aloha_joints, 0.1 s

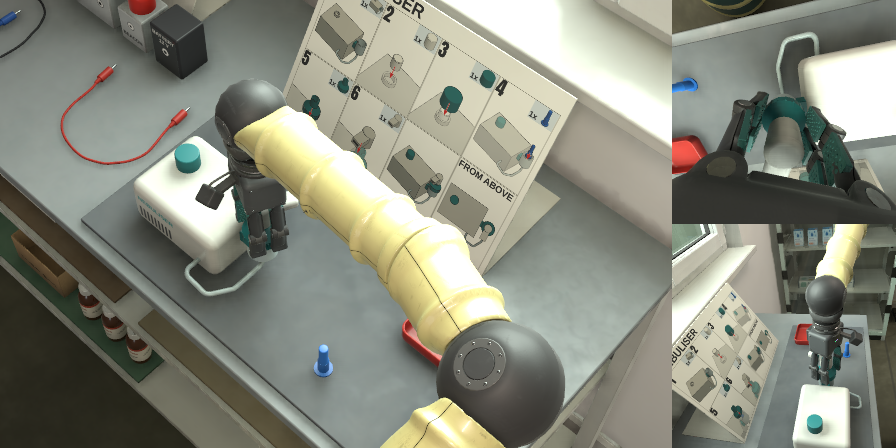R joints 116 12 70 93 115 76 -74, 705 146 115, 0 0 -100, 53 85 0, 50. Torso joints 428. Camera 82 -449 1366, 45 34 -82, 61 -79 1
[2.016, 0.207, 1.229, 1.623, 2.004, 1.329, -1.296, 0.45, 0.428]

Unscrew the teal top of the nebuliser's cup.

[2.006, 0.207, 1.238, 1.618, 2.000, 1.343, -1.392, 0.81, 0.428]
